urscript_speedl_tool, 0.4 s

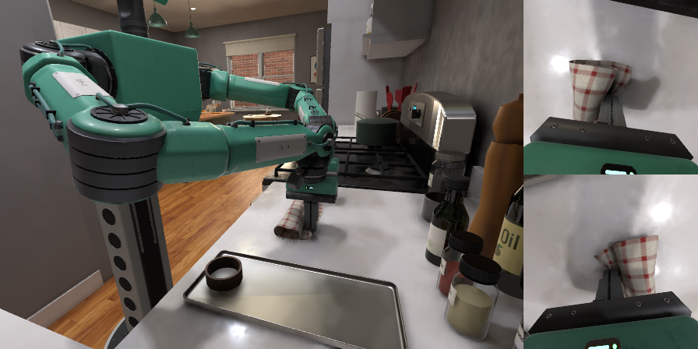R 109 306 547, 2 100 1, -93 1 37, 2. L 159 306 715, 1 100 1, 93 -1 -37, 2. Base. Camera 320, -1 30 95, 100 4 0

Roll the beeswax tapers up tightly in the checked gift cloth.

speedl(in_tool([0.002, 0.005, -0.015, 0.00, 0.00, 0.00]), a=5) # right
rq_move(248) # right
speedl(in_tool([0.002, -0.005, -0.012, -0.01, 0.00, 0.00]), a=5) # left
rq_move(249) # left
set_base([0.000, 0.000, 0.000])
